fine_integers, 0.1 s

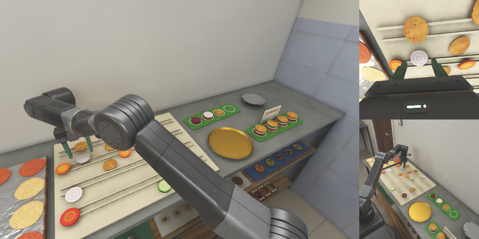R 666 360 52, -20 -1 -98, 0 -100 1, 65. Base. Camera 46 276 601, 69 -41 -60, -49 -87 3
66596,35963,5234,31174,-37,-3203,6457,0,0,0

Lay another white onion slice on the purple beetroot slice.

66605,36129,5067,31205,-28,-3179,6457,1,-7,0
